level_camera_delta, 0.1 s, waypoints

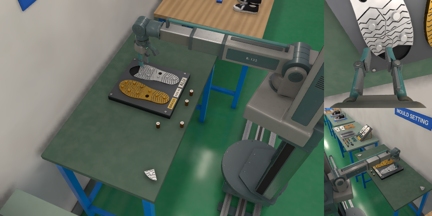R -102 1080 1148, 0 100 0, -66 0 -76, 29. Base. Camera 2009, 0 79 61, 100 1 0

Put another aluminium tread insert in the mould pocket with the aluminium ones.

R532461644500584500504 B500500500
